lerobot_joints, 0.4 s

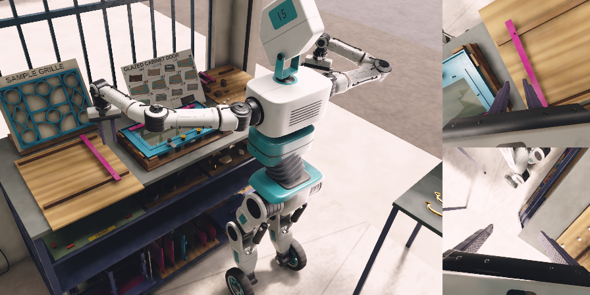R joints 82 103 -62 131 105 -104 -93, 261 -420 166, 0 0 -100, 84 54 0, 127. L joints 98 70 -95 54 91 -94 -29, 458 623 110, 0 -1 -100, 23 97 -1, 36. Torso joints 367. Base. Camera -886 1020 1123, 63 -47 -61, -57 -82 4
{"right_j1.pos": 82.1, "right_j2.pos": 103.1, "right_j3.pos": -62.3, "right_j4.pos": 130.5, "right_j5.pos": 104.6, "right_j6.pos": -103.8, "right_j7.pos": -93.0, "right_grip.pos": 99, "left_j1.pos": 98.4, "left_j2.pos": 69.6, "left_j3.pos": -95.4, "left_j4.pos": 54.1, "left_j5.pos": 91.3, "left_j6.pos": -93.9, "left_j7.pos": -28.6, "left_grip.pos": 28, "t1.pos": 367.2, "forward.pos": 0.0, "left.pos": 0.0, "turn_left.pos": 0.0}

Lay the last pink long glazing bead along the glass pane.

{"right_j1.pos": 82.1, "right_j2.pos": 103.2, "right_j3.pos": -62.4, "right_j4.pos": 130.5, "right_j5.pos": 104.6, "right_j6.pos": -103.8, "right_j7.pos": -93.1, "right_grip.pos": 99, "left_j1.pos": 91.3, "left_j2.pos": 69.4, "left_j3.pos": -94.8, "left_j4.pos": 43.8, "left_j5.pos": 93.0, "left_j6.pos": -87.8, "left_j7.pos": -22.6, "left_grip.pos": 28, "t1.pos": 367.4, "forward.pos": 0.0, "left.pos": 0.0, "turn_left.pos": 0.0}
